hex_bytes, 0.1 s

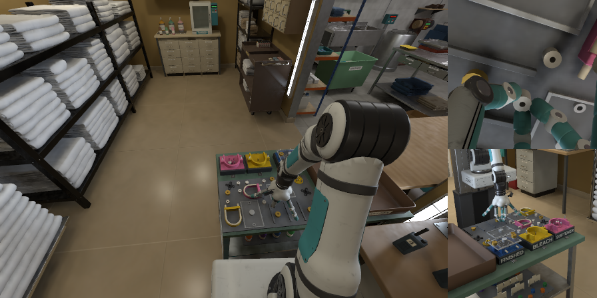R 251 777 430, 0 100 1, 52 0 85, 14, tips 0 -15 147, 105 -34 136, 9 12 147, -9 12 146, -110 -36 132. Base. Camera 1674, 0 70 72, 100 0 0

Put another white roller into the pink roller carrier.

8E385C7CC8127F27CFED9800800800800800800800800800800800800800800800800800800
